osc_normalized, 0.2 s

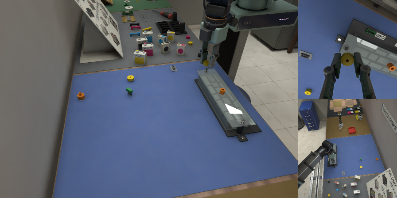R 502 -428 90, 0 0 -100, 90 44 0, 26. Base. Camera 1093 -734 480, -74 11 -66, 17 98 -2

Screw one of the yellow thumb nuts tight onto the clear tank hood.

[-0.009, 0.003, -0.018, 0.009, 0.008, 0.019, 0.59, 0.000, 0.000, 0.000]
